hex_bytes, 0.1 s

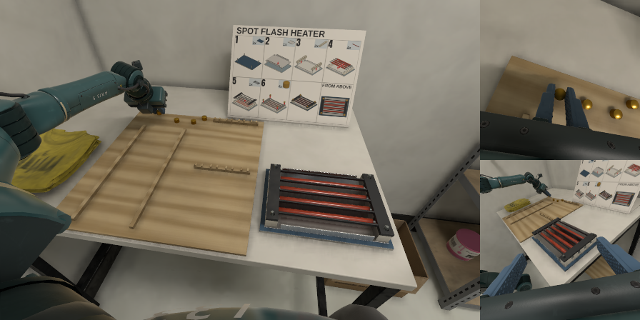R 395 275 179, -70 31 65, 68 0 73, 110. L -275 420 698, 4 81 59, 100 -2 -4, 17. Base. Camera 471, 0 68 73, 100 0 0

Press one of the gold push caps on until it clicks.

8008008008008008000007E58EA7827AB80D878FFF800800800
